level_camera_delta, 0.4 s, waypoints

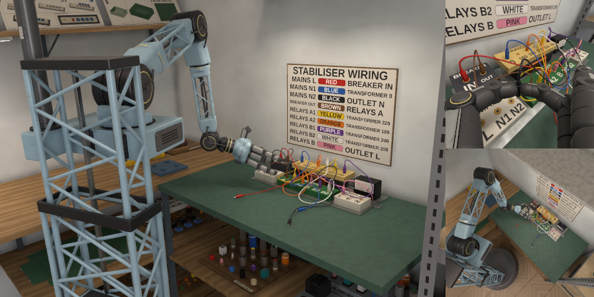R 185 555 1659, 94 33 -2, -2 -2 -100, 3, tips 0 -16 158, 30 101 174, 0 10 160, -30 95 176. Camera 1505, -1 29 96, 100 5 0

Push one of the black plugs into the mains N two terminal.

R511525510501499500497t500514491i500506495m500477484r500500500
